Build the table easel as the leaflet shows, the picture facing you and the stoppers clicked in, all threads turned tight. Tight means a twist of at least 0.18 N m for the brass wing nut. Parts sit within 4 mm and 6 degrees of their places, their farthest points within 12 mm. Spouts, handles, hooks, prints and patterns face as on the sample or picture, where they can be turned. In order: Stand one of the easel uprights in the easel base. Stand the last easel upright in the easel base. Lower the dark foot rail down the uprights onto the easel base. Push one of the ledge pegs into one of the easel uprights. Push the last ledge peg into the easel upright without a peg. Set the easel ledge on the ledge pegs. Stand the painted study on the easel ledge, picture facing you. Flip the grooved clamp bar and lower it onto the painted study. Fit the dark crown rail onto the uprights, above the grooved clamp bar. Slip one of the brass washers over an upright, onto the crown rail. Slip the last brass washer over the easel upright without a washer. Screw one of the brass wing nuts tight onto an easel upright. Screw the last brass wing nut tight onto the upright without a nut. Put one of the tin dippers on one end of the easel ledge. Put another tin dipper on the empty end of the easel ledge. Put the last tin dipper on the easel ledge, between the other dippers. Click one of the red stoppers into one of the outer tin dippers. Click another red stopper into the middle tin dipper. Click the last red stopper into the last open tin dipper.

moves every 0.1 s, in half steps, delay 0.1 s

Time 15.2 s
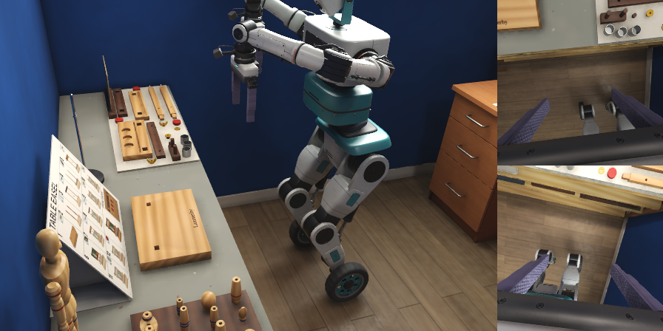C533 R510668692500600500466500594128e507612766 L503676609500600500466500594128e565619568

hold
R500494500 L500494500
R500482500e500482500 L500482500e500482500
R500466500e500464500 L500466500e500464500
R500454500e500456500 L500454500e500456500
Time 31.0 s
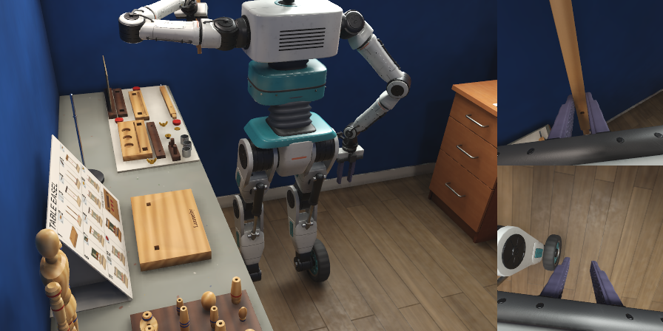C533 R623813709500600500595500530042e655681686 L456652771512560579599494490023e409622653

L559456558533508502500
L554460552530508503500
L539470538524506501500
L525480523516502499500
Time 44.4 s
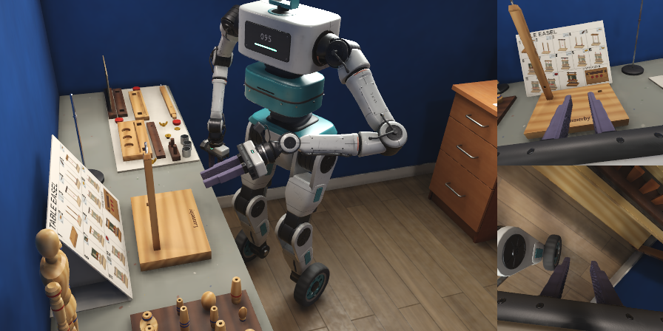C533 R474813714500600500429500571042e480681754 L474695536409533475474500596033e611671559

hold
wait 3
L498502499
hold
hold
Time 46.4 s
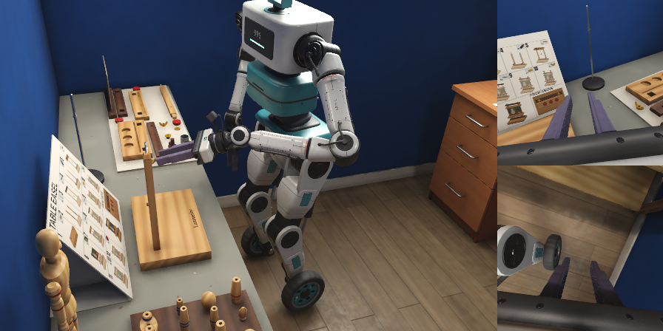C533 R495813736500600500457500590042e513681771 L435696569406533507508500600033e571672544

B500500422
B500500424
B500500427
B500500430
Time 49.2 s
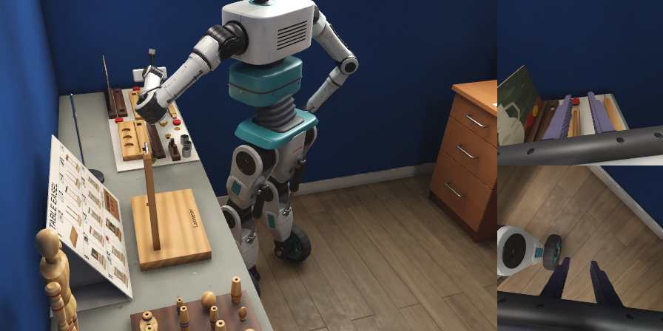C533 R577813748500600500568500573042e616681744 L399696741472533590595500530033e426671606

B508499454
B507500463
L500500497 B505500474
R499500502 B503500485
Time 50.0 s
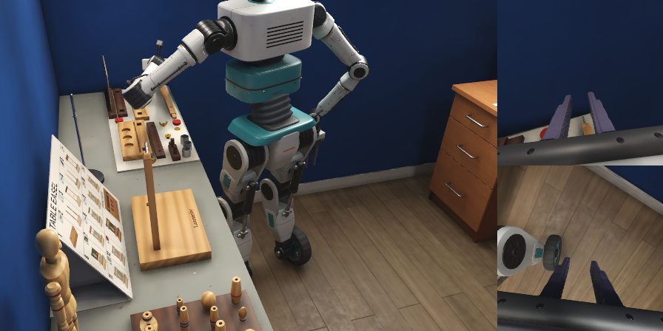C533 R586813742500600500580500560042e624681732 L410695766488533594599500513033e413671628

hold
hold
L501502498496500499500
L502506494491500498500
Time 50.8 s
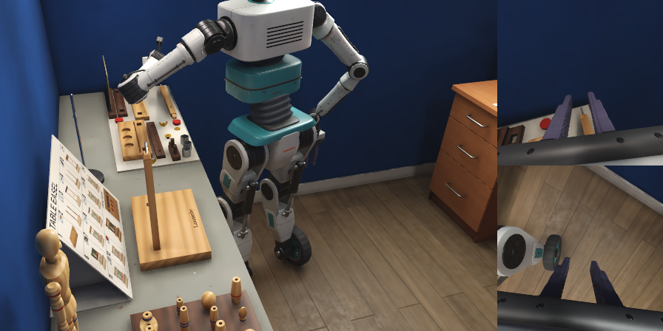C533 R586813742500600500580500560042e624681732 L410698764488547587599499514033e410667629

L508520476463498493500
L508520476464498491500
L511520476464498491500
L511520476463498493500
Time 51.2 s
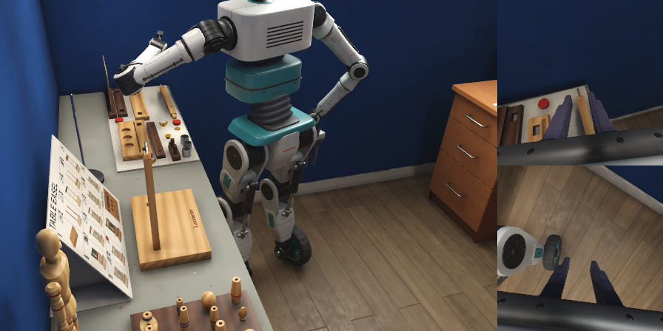C533 R586813742500600500580500560042e624681732 L412703758490570571599497516033e405662635

L509518474463498493500
L509518474463498493500
L509518474463498493500
L507518473463498493500
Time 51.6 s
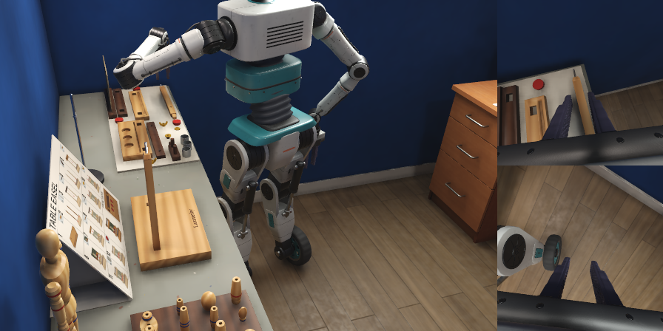C533 R586813742500600500580500560042e624681732 L414707753494587549598496519033e403661645

L507516473463496493500
L509516474463496493500
L509514474463498493500
L510514473463498493500
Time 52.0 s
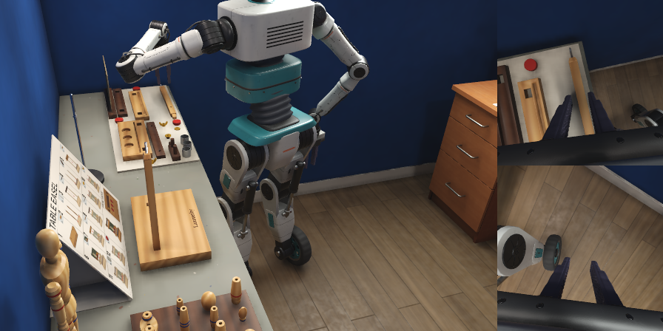C533 R586813742500600500580500560042e624681732 L416711747499597523597496522033e403659657

L510514473464498491500
L510514473464498491500e503480550
L509510474465498494500e499464549
L507510473465496494500e500462550
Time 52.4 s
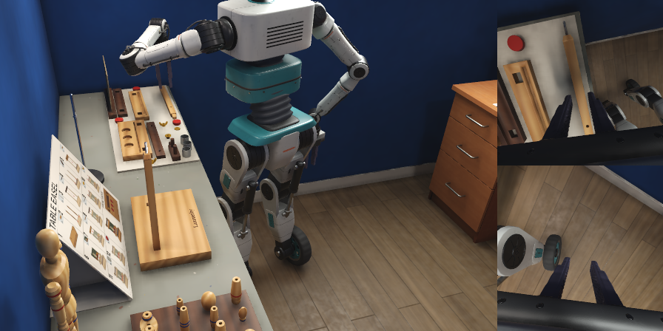C533 R586813742500600500580500560042e624681732 L419714741505600495597496525033e404657669

L509510472463496493500e504466548
L510510473463498493500e509468552
L509508474466498492500e512468551
L509506474466498492500e518474550
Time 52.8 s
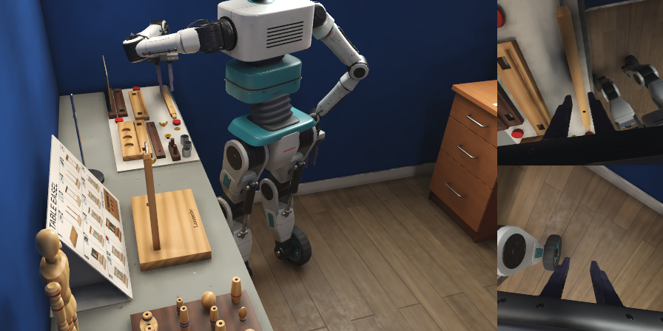C533 R586813742500600500580500560042e624682732 L421716734511594468596498528033e405649680

L509506477469498495500e522486548
L509506482474498495500e520488540
L505504486481498496500e516492529
L502500491490500497500e510496520
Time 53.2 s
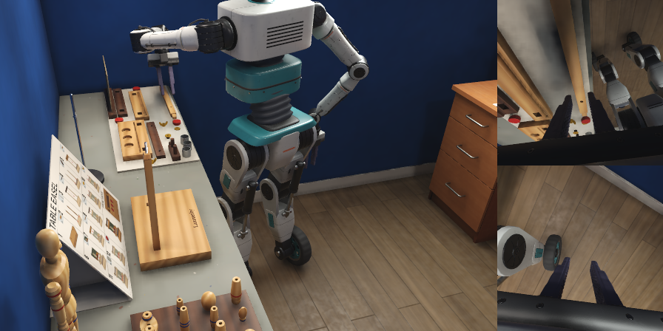C533 R586813742500600500580500560042e624682732 L423717730516584448595500530033e409645690

L501500496496500499500e504498508
hold
hold
hold
L500506500
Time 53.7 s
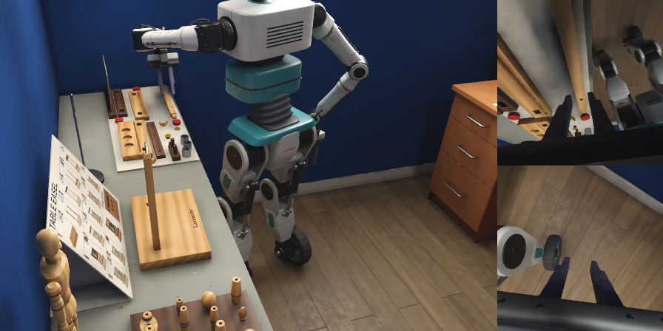C533 R586813742500600500580500560042e624681732 L423717729517582445595500530033e410644693

L500512500e502498507
L500522500e504496511
L499530502500500500500e507502510
L500536500
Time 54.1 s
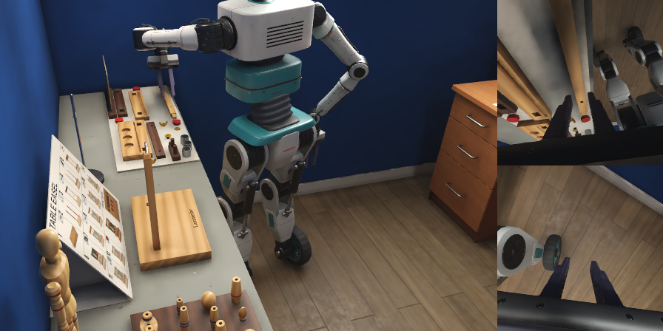C533 R586813742500600500580500560042e624681732 L423720729517582445595500530033e410644693

L500534500
L500524500
L500514500
L500508500
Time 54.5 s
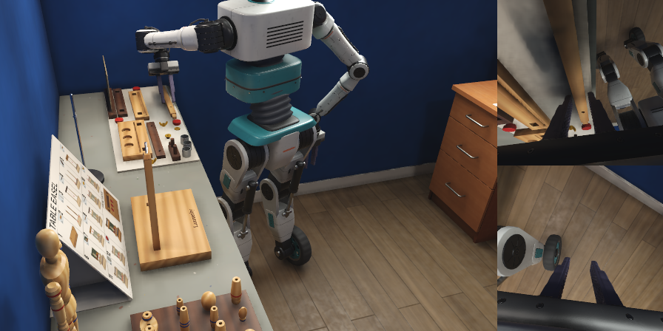C533 R586813742500600500580500560042e624681732 L423726729517582445595500530033e412647695

hold
L500500500
L500498500499500502467
hold
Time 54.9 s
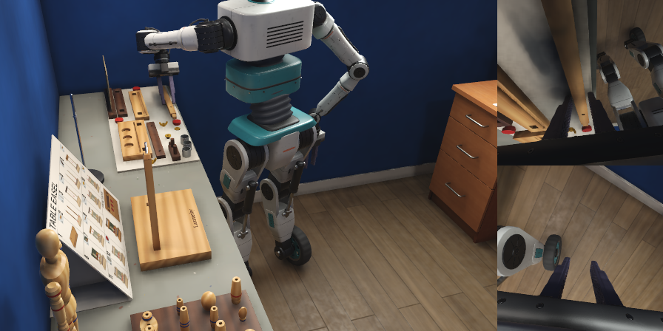C533 R586813742500600500580500560042e624681732 L423727729517582445595500530033e413647695

L500500500500500500500
hold
hold
hold
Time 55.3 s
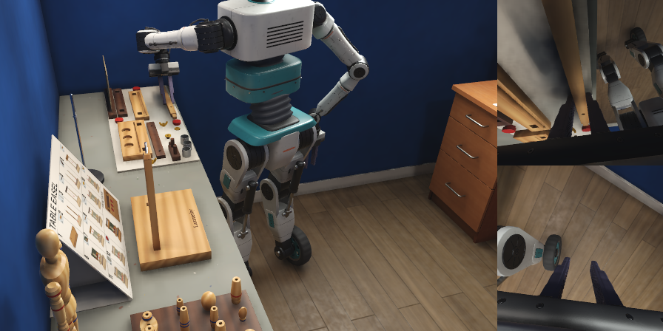C533 R586813742500600500580500560042e624681732 L423727729517582445595500530023e413647695

hold
L500494500
L500486500
L500472500
L499460502503500500500
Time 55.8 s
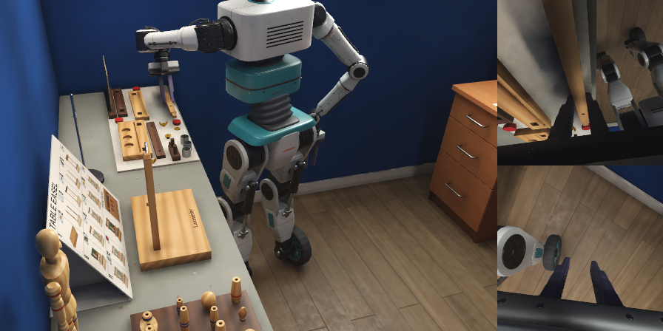C533 R586813742500600500580500560042e624681732 L423725729517582445595500530023e412646695

L498452506508500503500
L494450508514498505500
L492454511521498508500
L489458514527498510500
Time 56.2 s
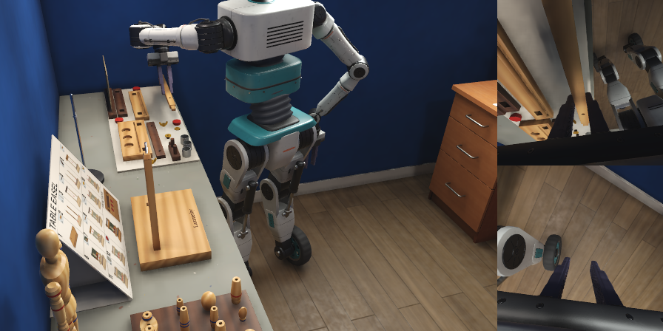C533 R586813742500600500580500560042e624681732 L422715730514587452595501531023e408641691

L490458517532498511500
L489458519533498512500
L487456518532496511500
L486456519532496511500
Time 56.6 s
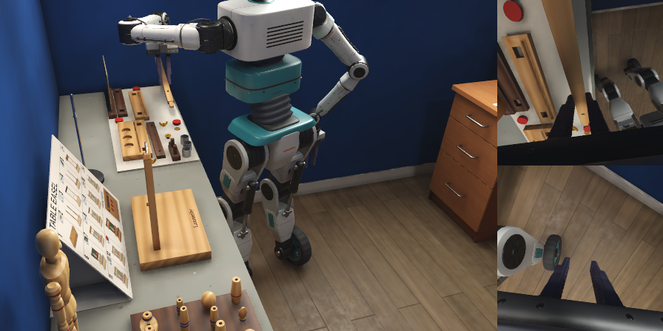C533 R586813742500600500580500560042e624681732 L419706734506597475595503532023e401633679

L487456521533498512500
L489456519532498514500
L487456518531498513500
L487456518532498511500
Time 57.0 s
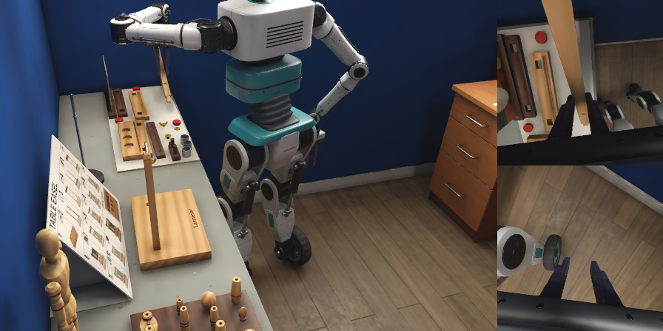C533 R586813742500600500580500560042e624681732 L416696738496600500594504535023e397629668

L486454519532498511500
L485456521533498512500
L482464524533498512500
L477472528533498512500
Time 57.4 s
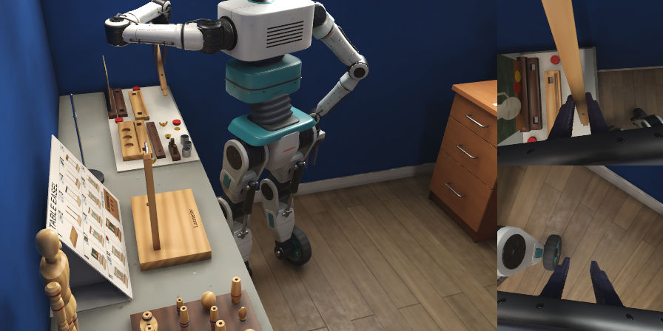C533 R586813742500600500580500560042e624681732 L413686743487596525593503537023e396626657

L469482535533496512500
L464490538533496512500
L463494540532498514500e499510467
L463494540532498514500e502512474
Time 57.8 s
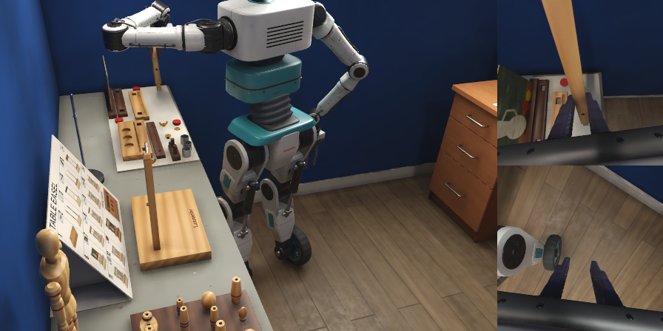C533 R586813742500600500580500560042e624681732 L406683751477585548591502541023e395628649

L463492540533498512500e502516474
L464492538533498512500
L468494533529498511500
L474494528526498509500
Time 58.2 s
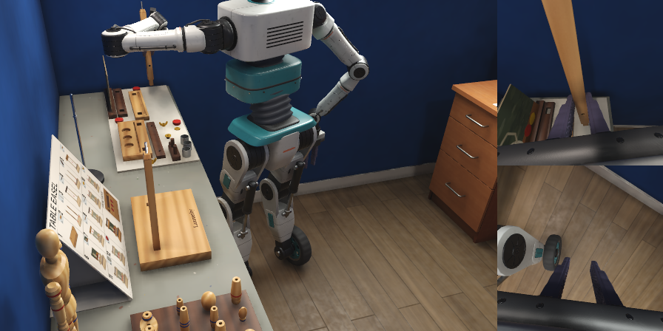C533 R586813742500600500580500560042e624682732 L398681759468568566591501542023e396632644

L480494520520498507500
L487496511511498506500
hold
L499500502
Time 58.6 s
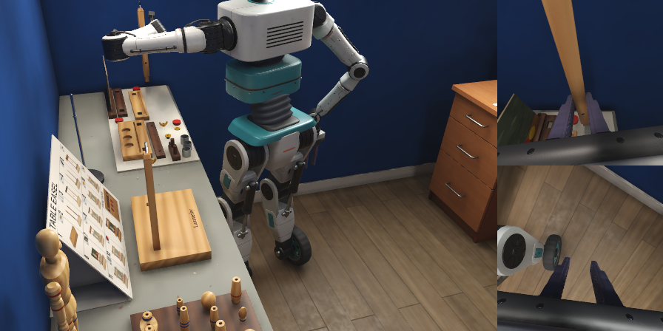C533 R586813742500600500580500560042e624681732 L394680763464558573590500543023e396635642

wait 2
B500500501
B499500506
B497500515
B495500525
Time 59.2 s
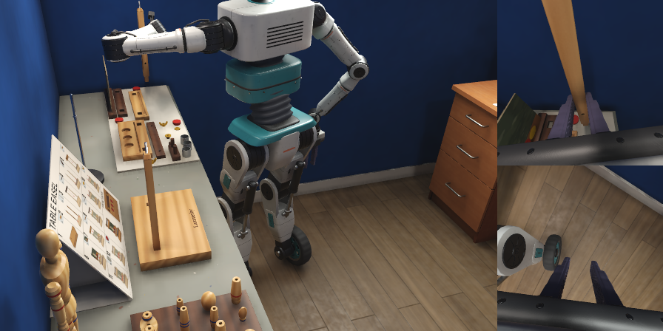C533 R585813743500600500579500561042e624682732 L393680762464558573590500544023e396635641

L500498497 B494500535
L500498497502500501500 B492500545
R499500502 B491499554
B489499561
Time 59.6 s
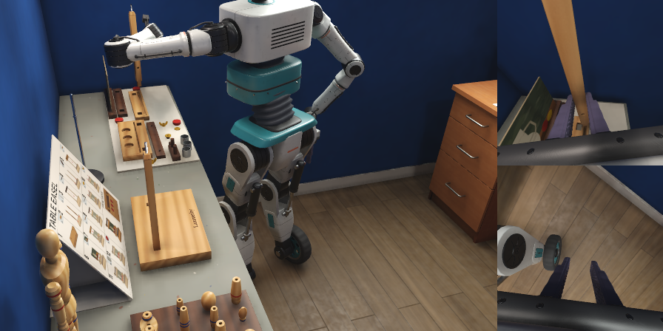C533 R580813746500600500572500569042e619682740 L387680745456558569585500553023e403635625

L500500500 B488499566
L500500497 B488499571
B487499575
B487499577
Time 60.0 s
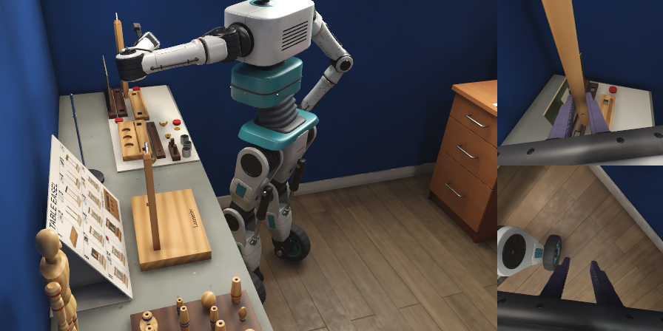C533 R570813751500600500559500580042e608682753 L380680716445557560574500567023e420635597

B487499577
B487499577
B487499574
B487500570
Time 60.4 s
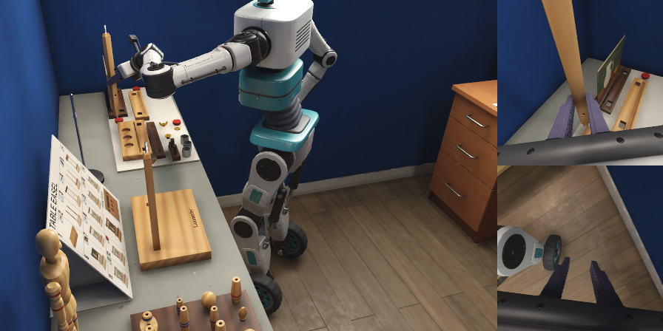C533 R553813755500600500536500593042e592682766 L380680670431557544554500584023e446635569

B488500565
B490499559
L499500502 B492499551
B493500542
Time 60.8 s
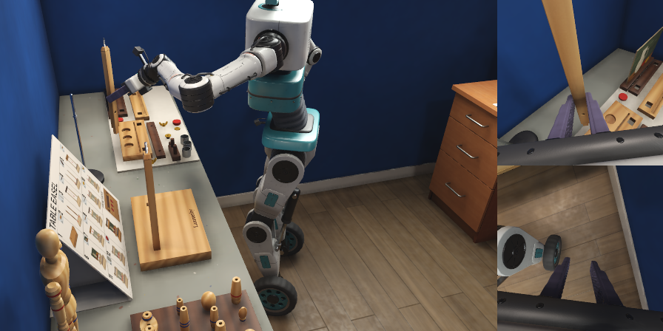C533 R541813754500600500516500599042e576682773 L388680636423557529535500594023e473635550

L499500502 B494500533
B496500523
L500498503 B498500512
R503500500 L498500503 B499500506
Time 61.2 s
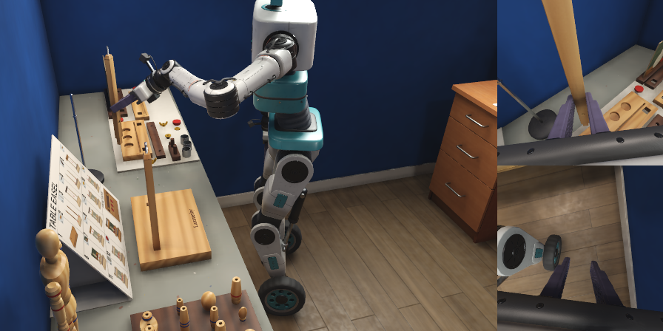C533 R534813753500600500506500600042e567682775 L394680621421557521526500597023e489635543

B500500512
R500500500 B500500525
B500500540
R498500499 L502498497 B500500552
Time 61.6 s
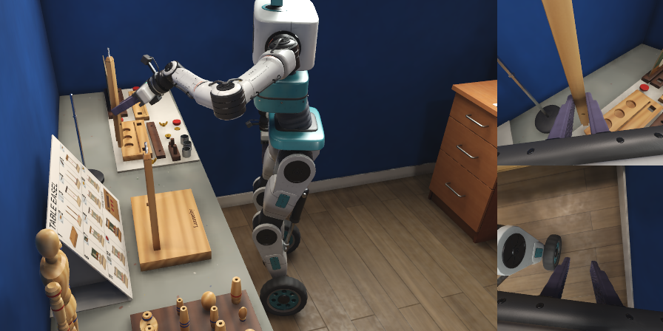C533 R531813752500600500501500600042e563681776 L397680614420558516521501598023e494635541

L502498497 B500500561
B500500567
R500500500 L501500498 B500500570
B500500571
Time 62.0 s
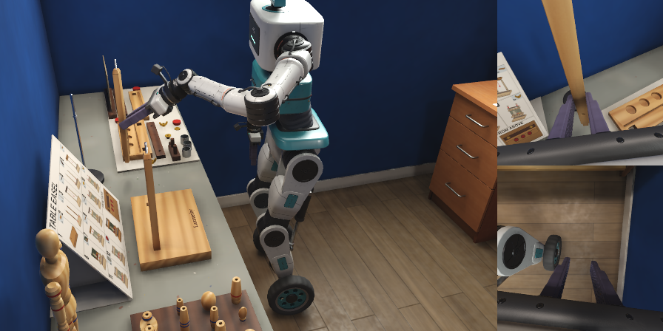C533 R515813748500600500483500599042e543682777 L409680587418557502503501600023e518635533

B500500569
B500500564
L499500502 B500500555
B500500545
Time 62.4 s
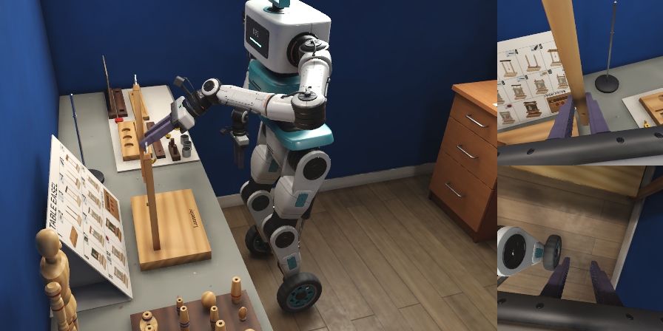C533 R499813739500600500462500593042e519682773 L430680559420557485481500598023e548635530

L499500502 B500500532
L499500502 B500500518
hold
R502500501 L498498503
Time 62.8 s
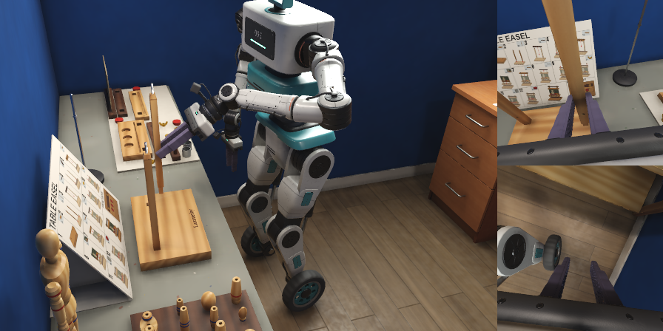C533 R492813734500600500453500588042e508682770 L441680548422557476471500596023e562635531

hold
hold
L501500498
hold
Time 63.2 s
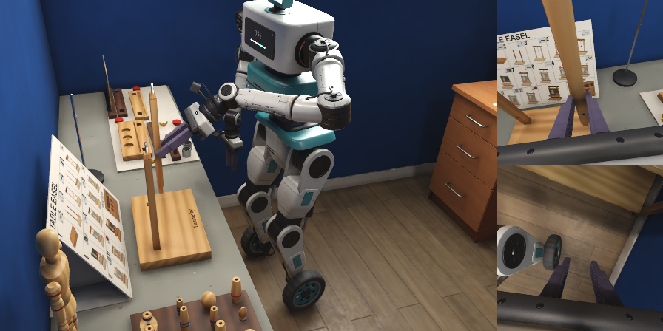C533 R492813734500600500453500588042e509682770 L441680548422558476471500596023e561635531

hold
L492500494
L481498489
L470498483500502500500
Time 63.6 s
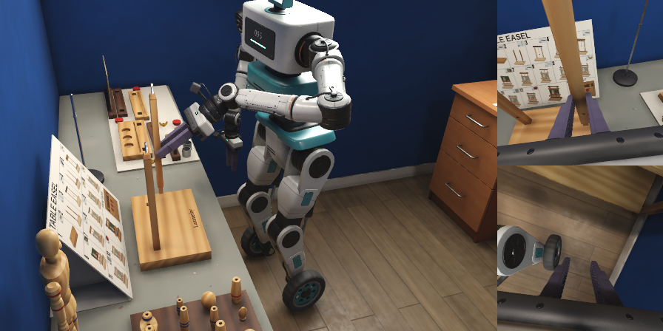C533 R492813734500600500453500588042e509682770 L440680547422558476471501596023e561635531

L465498479502504501500
L469498482
L478498486
L489498494
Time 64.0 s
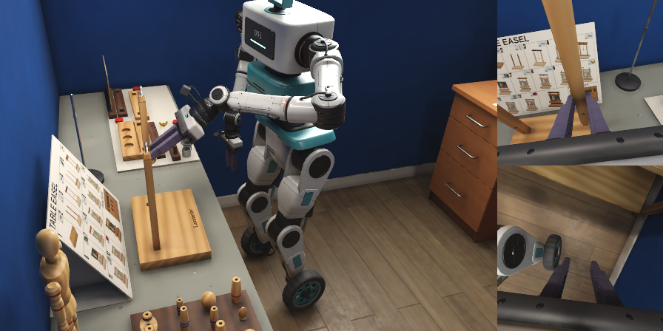C533 R492813734500600500453500588042e509682770 L434680543421558478473499596023e557635531

L497498498
hold
hold
L500506500
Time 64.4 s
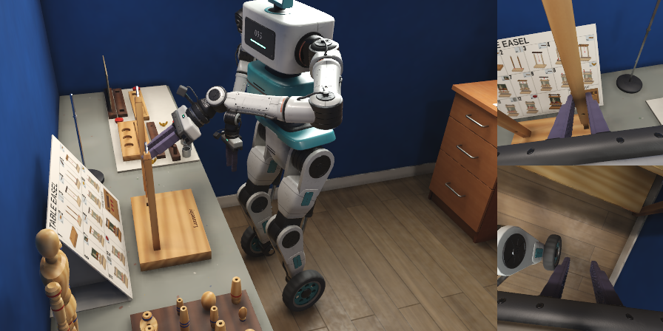C533 R492813734500600500453500588042e509682770 L432680542421557478473500596023e556635531

L500514500
L499524502
L497528500
L497532500
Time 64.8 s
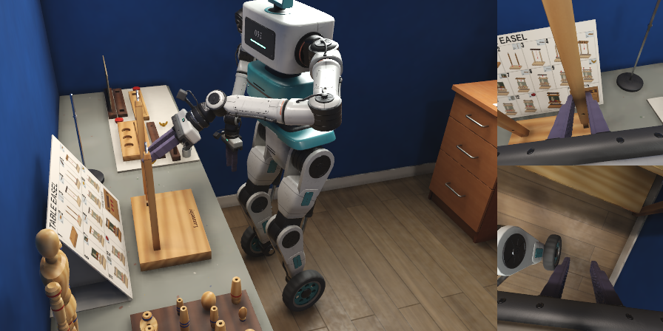C533 R492813734500600500453500588042e509682770 L432684543421557478473500596023e555637532

L500532500
L502530501
L503528500498500499500
L501540498501500496500
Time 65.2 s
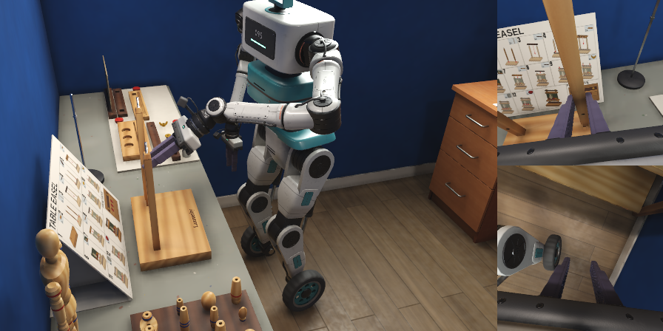C533 R492813734500600500453500588042e509681770 L432688543420556478473500596023e555639532

L504552495
L505564496504498491500
L510562497
L510564497504498488500
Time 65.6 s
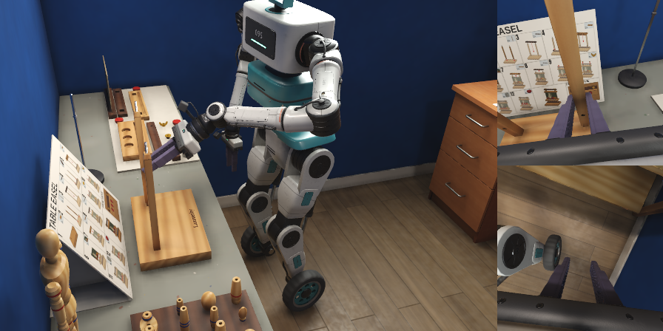C533 R492813734500600500453500588042e509682770 L431692542420555477473500596023e555641532

L510562497
L510560497
L510556497
hold
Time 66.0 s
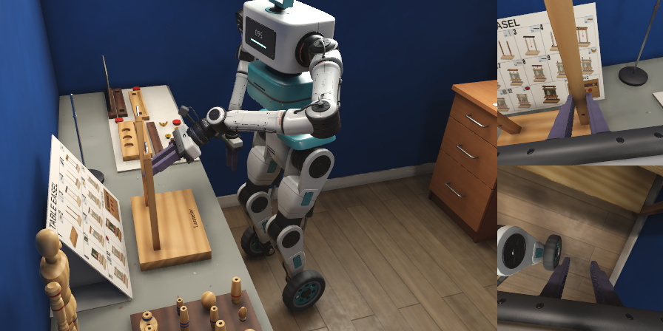C533 R492813734500600500453500588042e509682770 L431695542420555477473500596024e555643533

hold
L507544498
L507538498503498490500
L506528499502500494500
L503516500501500496500
L501510498500500497500
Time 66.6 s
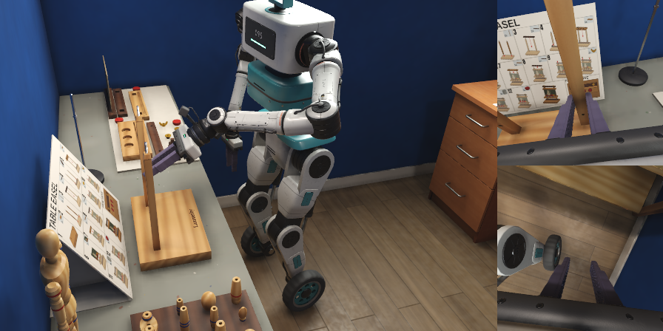C533 R492813734500600500453500588042e509682770 L432695542420555477473500596023e555643533

L500506500501500498519
L500504500
hold
hold
hold
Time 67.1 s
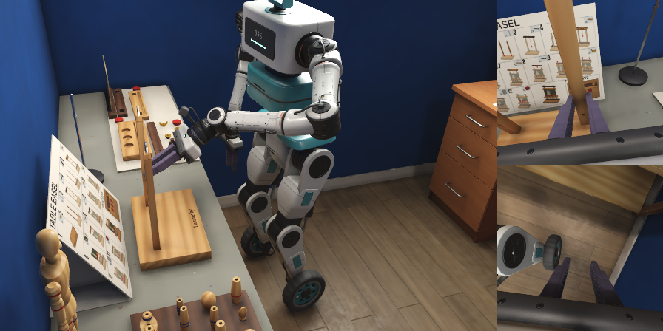C533 R492813734500600500453500588042e509682770 L431695542420555478473500596023e555643533

hold
hold
L507496500
L515492503
